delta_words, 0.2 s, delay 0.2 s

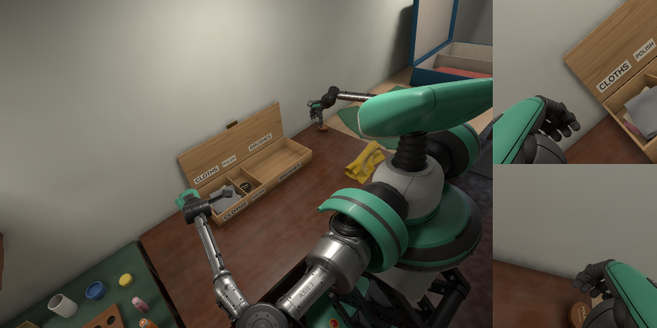R 271 774 1191, -1 100 1, -27 -1 96, 75, tips 15 2 124, 21 91 125, 4 92 125, -12 93 122, -27 91 108. L -276 664 564, -15 95 26, 48 30 -83, 49, tips 15 -14 124, 21 -79 125, 4 -79 125, -13 -79 121, -28 -82 109. Base. Camera 1692, -10 65 75, 99 15 0

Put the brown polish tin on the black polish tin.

R right 31 down 29 away 38 cw 6 open 1t500500500i500500500m500500500r500500499l499503499 L right 0t500500500i500500500m500500500r500500500l500500500 B500500500
